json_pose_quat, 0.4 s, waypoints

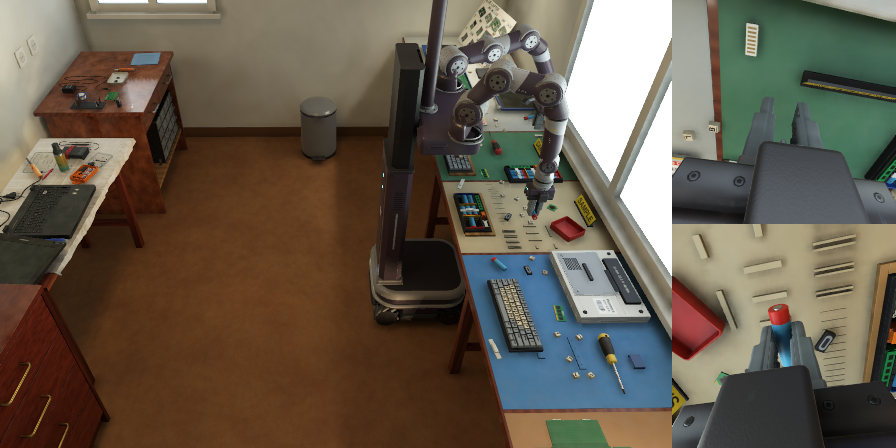R 335 -324 102, -1 -1 -100, -100 0 1, 17. L 534 308 94, 0 -1 -100, 0 -100 1, 21. Base. Camera -443 -1898 1435, 1 75 -66, 100 -2 0
{"right": {"position": [0.335, -0.324, 0.102], "rotation": [0.004, 0.708, -0.706, 0.000], "gripper": 0.017}, "left": {"position": [0.534, 0.308, 0.094], "rotation": [0.004, 1.000, 0.002, -0.002], "gripper": 0.021}, "base": [0.000, 0.000, 0.000]}

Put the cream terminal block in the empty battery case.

{"right": {"position": [0.334, -0.325, 0.102], "rotation": [0.002, 0.708, -0.706, 0.000], "gripper": 0.000}, "left": {"position": [0.533, 0.307, 0.095]}, "base": [0.046, 0.037, -0.002]}
